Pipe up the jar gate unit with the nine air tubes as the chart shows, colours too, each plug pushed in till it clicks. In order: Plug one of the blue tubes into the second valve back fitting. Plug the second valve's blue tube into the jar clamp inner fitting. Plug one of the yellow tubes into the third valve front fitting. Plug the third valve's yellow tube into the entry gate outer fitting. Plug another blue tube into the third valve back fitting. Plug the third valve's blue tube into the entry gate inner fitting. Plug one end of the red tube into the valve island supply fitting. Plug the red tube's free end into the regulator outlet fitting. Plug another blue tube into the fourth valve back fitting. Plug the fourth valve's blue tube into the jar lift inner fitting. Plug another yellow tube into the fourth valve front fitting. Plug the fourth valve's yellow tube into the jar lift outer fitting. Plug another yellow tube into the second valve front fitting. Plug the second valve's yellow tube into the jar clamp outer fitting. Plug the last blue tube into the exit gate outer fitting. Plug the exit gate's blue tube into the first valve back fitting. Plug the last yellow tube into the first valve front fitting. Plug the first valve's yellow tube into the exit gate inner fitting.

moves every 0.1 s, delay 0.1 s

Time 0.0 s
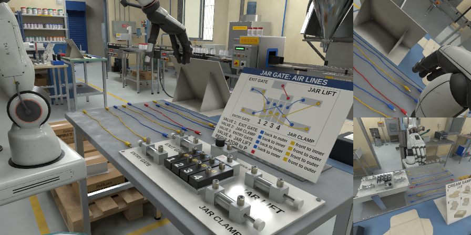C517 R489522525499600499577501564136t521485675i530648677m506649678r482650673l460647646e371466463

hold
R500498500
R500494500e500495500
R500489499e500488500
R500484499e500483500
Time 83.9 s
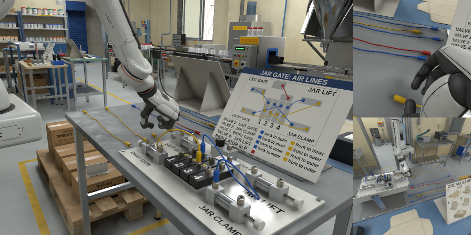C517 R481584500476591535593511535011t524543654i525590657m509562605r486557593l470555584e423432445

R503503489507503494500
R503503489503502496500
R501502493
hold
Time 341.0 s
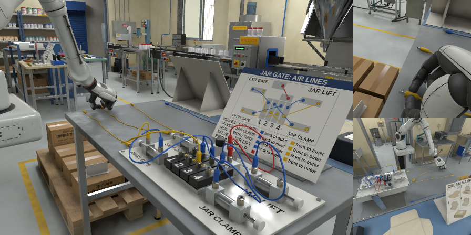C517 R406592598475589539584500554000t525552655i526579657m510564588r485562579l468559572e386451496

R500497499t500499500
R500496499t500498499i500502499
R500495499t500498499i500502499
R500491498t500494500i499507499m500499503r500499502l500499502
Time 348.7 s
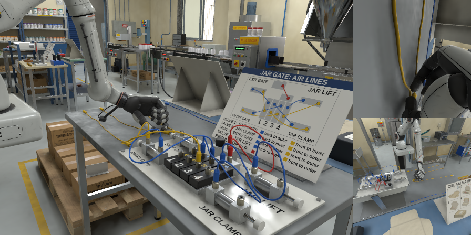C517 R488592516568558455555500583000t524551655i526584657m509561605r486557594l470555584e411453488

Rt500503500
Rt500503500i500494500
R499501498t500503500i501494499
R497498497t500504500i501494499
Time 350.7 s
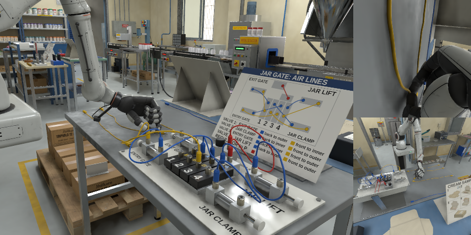C517 R482592515568558455555500583000t525557654i527576656m509561596r486557586l470556577e408451489

R500496499t500487501m500500503r500500503l500500503
R500493498t500492500i499503501m500500506r500500503
R501484498t500499500r500500503l500500503
R503477497t500502500i500499500r500500503l500500502
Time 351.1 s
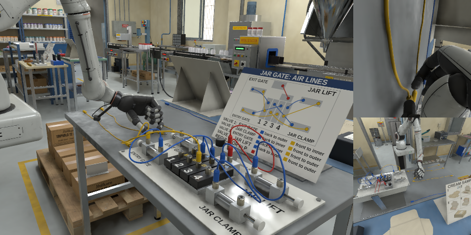C517 R482591515568558455555500583014t525541655i525591657m509561602r486557591l470556582e408450488

R509480494
R514489491500501499500t500502500
R511496494
hold
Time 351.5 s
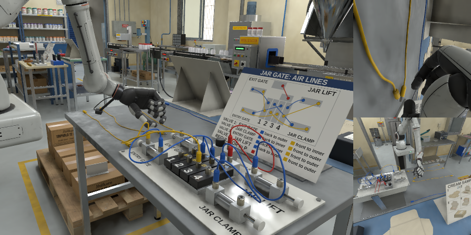C517 R486584513568558455556500583012t525543655i525590657m509561605r486557593l469556584e408445483

hold
hold
R501506497500495500500
R502514496499491500500
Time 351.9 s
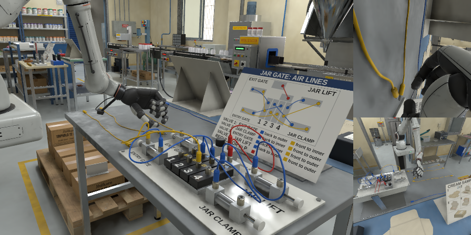C517 R487583512568558454556500583011t525543655i525590657m509561605r486557593l469556584e409445483

R501517496499493500500
R500515497
R500510498
R500507499
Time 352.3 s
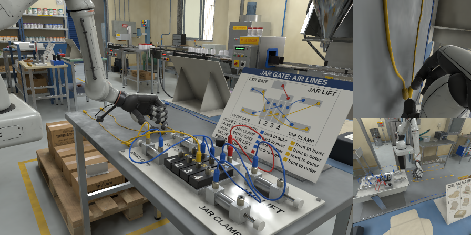C517 R488590512572557460548501588011t525543655i525590657m509561605r486557593l469556584e413449484

R500504500
R500503500
hold
hold
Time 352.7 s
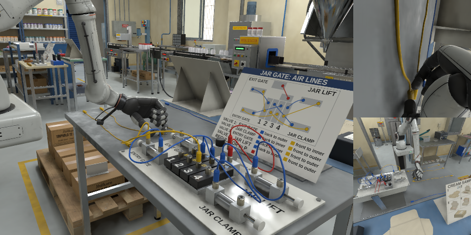C517 R488592512572557460548501588011t524543655i525590657m509561605r486557593l469556584e414451485

Rt501502500i500497500
Rt501504500i501495500
hold
Rt501504500i501495500
R499501497i501495500
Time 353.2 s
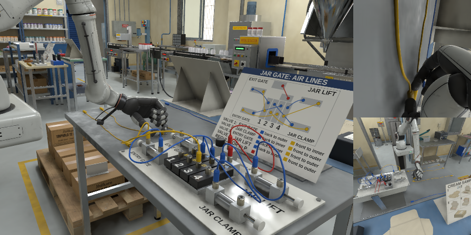C517 R488592512572557460548501588006t524546655i525587657m509561605r486557593l469556584e414451485

R499501497500500500500t500503500i500495500
Rt500503500i500494500
Rt500504500i500494500
Rt501504500i501494500
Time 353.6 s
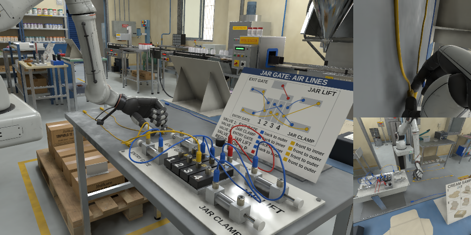C517 R488592512572557460548500588000t524550655i525582657m509561605r486557593l469556584e414451485

Rt501503498i501495497
Rt502511493i503488492m500500497r500501497l501500497
Rt503519489i504480487m500499495r500500496l501501496
R499500498t503521488i504479487r500500496
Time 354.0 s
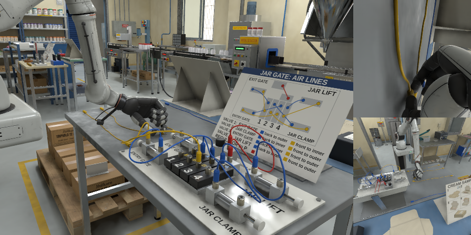C517 R488592512572557460548500588000t524551654i527580656m509561603r486557592l470556582e414451485

R499497497t503522488i504478487m500500495r500500496l501501496
R499491497i503478487m500500495r500500496
R501476497502501501500t503521489i504480488m500500496r499501496l500501497
R501464496503502503500t502517492i503484491m500500496r499501496l500501497
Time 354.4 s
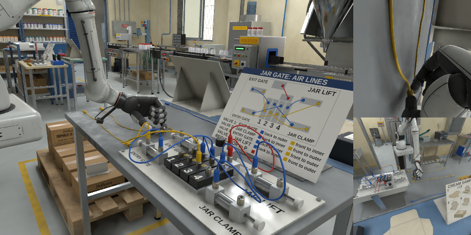C517 R488589511572557460548500588000t525551654i526579657m509561596r486557586l470557578e413450484

R502453494506503505500t501512494i502488494m500500496r500501496l500501497
R503447492509504508500t501511494i502489494m500500496r500501496l500501497
R505444487511506510500t502514493i503487493m500501497r500501497l500501497
R508447480512506511500t502516492i503485491m500502498r499502498
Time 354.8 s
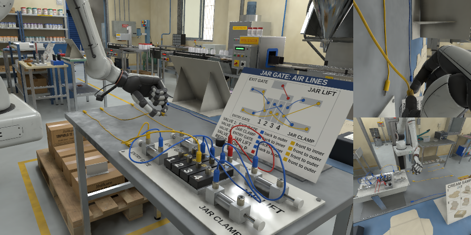C517 R488569509564568464553495585000t524551654i526579657m509561591r486558581l469559574e406433470

R512455472513507511500t502518491i503483490m500502498
R514466465513507512500t503520489i504480488m500502498r499502499
R515477462513506511500t503522488i502478486r500502499
R515485463512506510500m500501500
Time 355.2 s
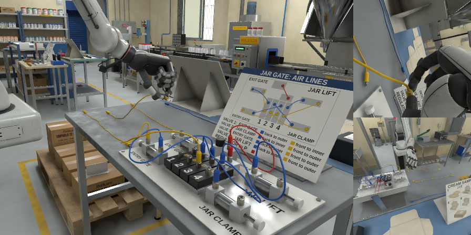C517 R492553497549583474562488578000t523552654i529579657m509564589r485560580l469559572e397419447

R513493467509505508500t505522488
R510496474507504506500
R508499478506504505500
R507499480505504505500
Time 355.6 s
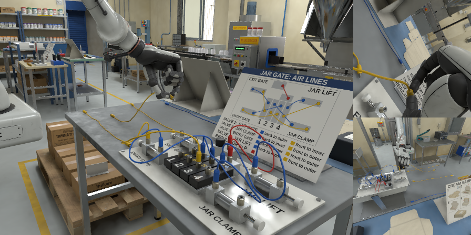C517 R496550485537591483568485572000t523552654i527579657m509564589r486561579l469559572e394416437

R507499483505503504500
R506498484505502504500
R505499486504502504500
R505499486504503503500
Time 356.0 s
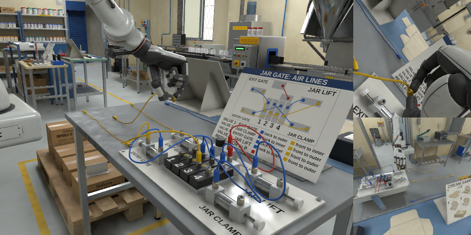C517 R499551478530595489572485568000t524552655i527579657m509564589r486561579l469559572e395416434

R506499486504503503500
R505499485504502504500t504519490i502482489m500500499r499501499l500501499
R505499485504502504500t504514493i502486492m500501498r499501498l500501498
R505499484505502504500t503512494i500488493l500501499
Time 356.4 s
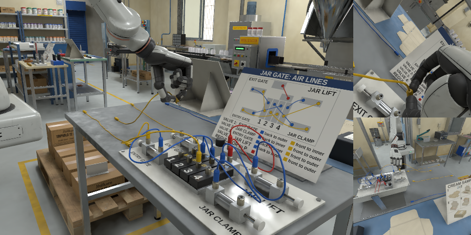C517 R501551472525597494575485564000t524552654i529579657m509564588r485562579l469560572e396416432

R506498483506503505500t503514492i499485491
R507498481506503505500t503512494i500488493m500499501
R508499478507503506500i502489494l501499501
R509499475508504507500r500500501
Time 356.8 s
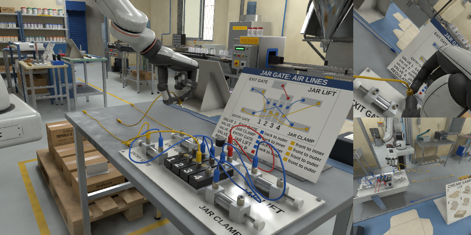C517 R503550465518598502579484560000t525551655i526579657m509565588r485562578l468560571e398417429

R511499470509505508500t503515492i503486492
R513499466510505509500t503518491i503484491
R515499461512506510500t504520489i504482489
R516499457513507511500t504522488i504480488m500500501
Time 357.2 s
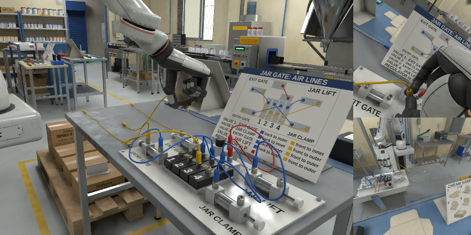C517 R507550452506598517585486552000t525551655i526579657m509564588r485561579l468560572e404418424

R516500454513507512500t504523487i505479487
R517501452513506512500
R518507451513506511500
R518514451512507511500
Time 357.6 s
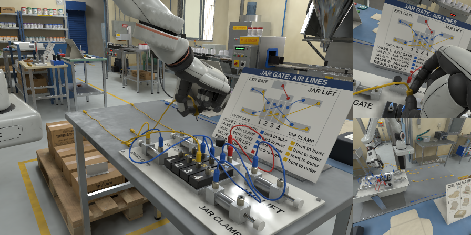C517 R514550433492593537591492541000t525551655i526579657m509564589r485561579l468560572e416425414

R516525455511506510500
R514533461510505508500
R509534474507504506500
R505527486504503503500
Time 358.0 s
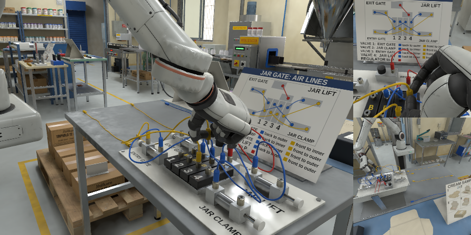C517 R520562415482583553594499533000t525551655i526579657m509564589r485561579l468560572e430439399

R502514496
R500504499
Rt503524487i505477486
Rt502520490i504481489m500500499
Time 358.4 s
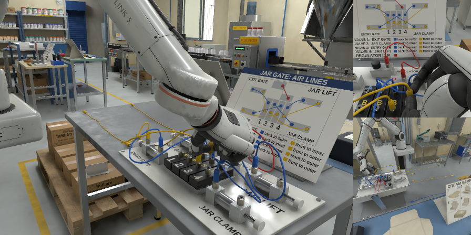C517 R521568412482581555595500531000t525551655i526579657m509564589r485562579l468560572e435446395

Rt502516492i503484491m500501498r500501498l500501499
Rt501512495i502488494
R499498502500500500500r500500499
Rm500499501l501499501
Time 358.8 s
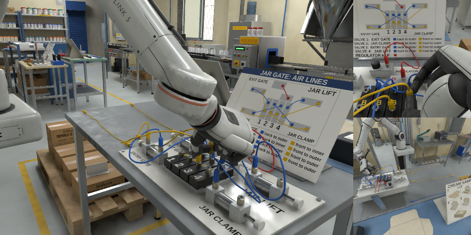C517 R521567412482582555595500531000t524551655i526579657m509565587r486562578l468561571e435446395

hold
hold
R498507501501500501500
R497514502502500503500
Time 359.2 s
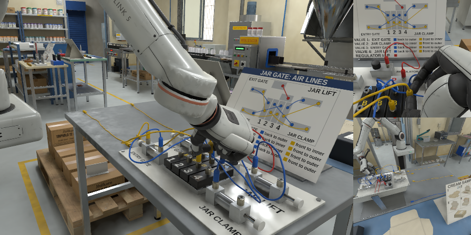C517 R521567413482582555595500531000t524551655i526579657m509564588r486561578l468560571e435446395

R497515502t502513494i503487493m500500501r500500501
R498511501
R498506501t502516492i503485491
Rt502518491i502483490
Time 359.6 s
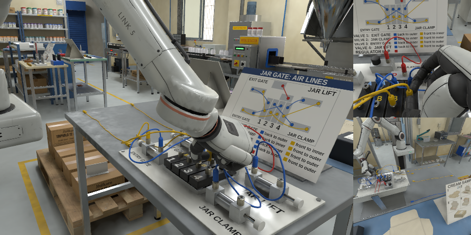C517 R520573413480580556595502531000t524551655i527579657m509564589r486561578l468560571e437449394

Rt502520489i503481488
Rt503522488i502478486
Rt505524487i499477485
hold
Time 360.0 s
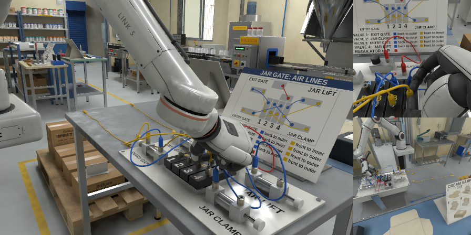C517 R520573413480581556595502531000t522552655i526579658m509564589r486561578l468560572e437449394

Ri505476485
hold
hold
hold
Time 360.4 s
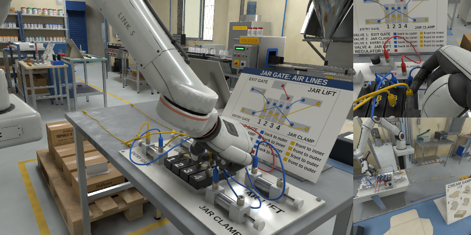C517 R520573413480581556595502531000t523552656i526579658m509564589r486561578l468560572e437449394

hold
R498494501
R498488501501501500500
R498486501501508500500t504523487i504477486
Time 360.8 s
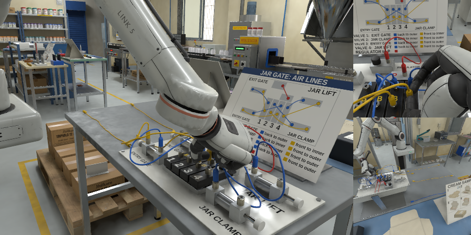C517 R520571413480581556595502531000t523552656i526579658m509564589r486561579l468560572e437449394

R497487500501514500500t503519490i503481489m500501498r499501499
R497492499500510500500t503515493i503485492r499501498l500501499
R498497500500504500500t503516492i502484491m500500499r500500499
R500499500l501500500
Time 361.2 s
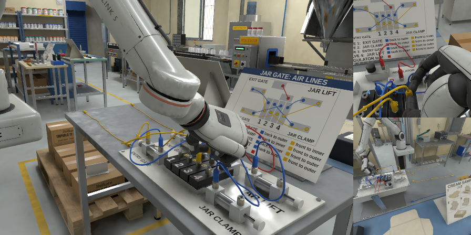C517 R520567413488580559598502517000t523552655i530578658m509565587r485562578l468560571e432442396

Rt502513494i498487493
Rm500500501
R499499501r500500501
hold
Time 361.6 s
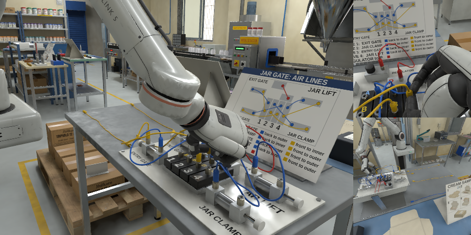C517 R520567413488580559599502517000t523551656i526578658m509564588r486562578l469560571e432442396

hold
hold
R499502500500506500500
R498506500500512500500
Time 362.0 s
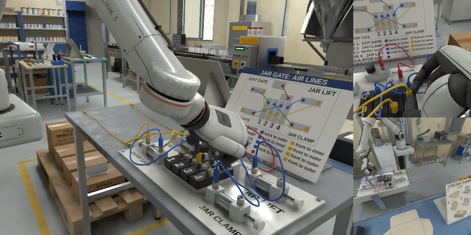C517 R520568413489580559599502516000t523551656i526578658m509565588r486562579l469560571e432442396

R497509501500509500500t503514493i503486492l501500501
R498511501t503517491i503484490
R498511501t503516492i503484491
R498508501
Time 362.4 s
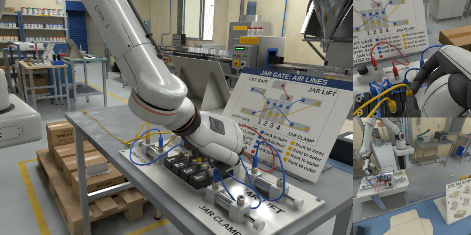C517 R520572413495580560600502506000t523551656i526578658m509565588r486562579l469560572e432442396

R498505502t504519490i504482489
Rt504521488i504480487
Rt504524487i505478486
R498502502t504526485i505476484
